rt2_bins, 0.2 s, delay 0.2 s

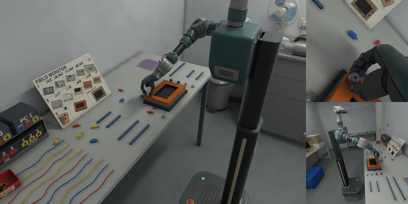R 522 -46 870, 0 0 -100, 98 22 0, 14, tips 14 33 124, 24 62 126, 6 62 126, -10 42 57, -22 41 52. Base. Camera -196 1072 1715, 43 -70 -57, -86 -51 -2

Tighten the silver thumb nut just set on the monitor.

0 128 128 128 129 128 44 255 128 129 128 128 128 128 128 128 128 128 128 128 128 128 128 128 128 128
